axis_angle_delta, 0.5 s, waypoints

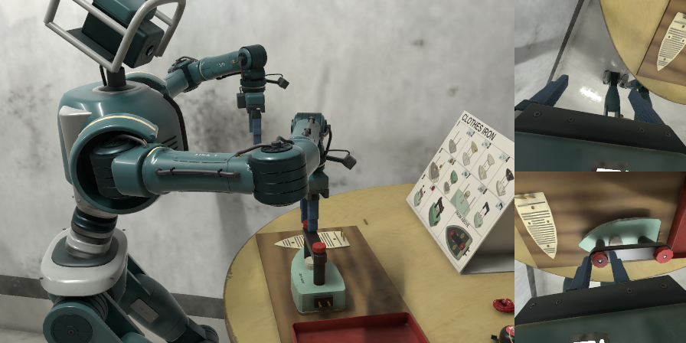R 414 -106 927, 0 0 -100, 15 -99 0, 33. L 341 297 1008, 0 1 -100, 0 -100 -1, 110. Base. Camera 203 -1235 1467, 9 93 -35, 99 -10 -4

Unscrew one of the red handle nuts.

right position: 0.0 0.0 0.0; rotation: 0.00 0.00 -1.00 67.8
left position: 0.0 0.0 0.0
base: 0.0 0.0 0.0
